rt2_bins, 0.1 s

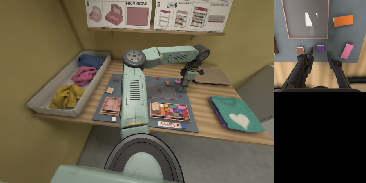R 734 -254 864, -1 0 -100, 100 1 -1, 37. Base. Camera 233 10 1344, 64 8 -76, 13 -99 0

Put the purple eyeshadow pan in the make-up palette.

0 128 128 126 128 128 128 175 128 128 128
